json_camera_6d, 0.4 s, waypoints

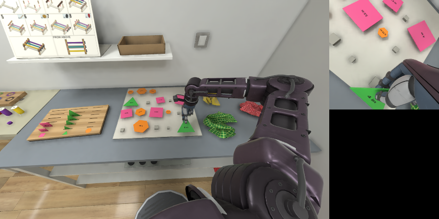R 111 61 583, 3 98 20, -3 -20 98, 0, tips 13 33 104, 20 44 106, 4 43 105, -8 35 48, -18 35 43. Base. Head -28 47. Camera 558, 0 -68 -73
{"arm": {"position": [0.111, 0.061, 0.583], "rotation": [-0.999, 0.037, -0.027, -0.034, -0.198, 0.980], "gripper": 0.000, "thumb": [0.013, 0.033, 0.104], "index": [0.020, 0.044, 0.106], "middle": [0.004, 0.043, 0.105], "ring": [-0.008, 0.035, 0.048], "little": [-0.018, 0.035, 0.043]}, "base": [0.000, 0.000, 0.000], "head": [-0.490, 0.819]}

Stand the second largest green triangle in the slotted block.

{"arm": {"position": [0.106, 0.060, 0.583], "rotation": [-0.999, 0.041, -0.024, -0.031, -0.197, 0.980], "gripper": 0.000, "thumb": [0.014, 0.048, 0.098], "index": [0.018, 0.036, 0.102], "middle": [0.005, 0.036, 0.101], "ring": [-0.008, 0.036, 0.047], "little": [-0.018, 0.035, 0.043]}, "base": [0.046, 0.055, 0.091], "head": [-0.491, 0.819]}
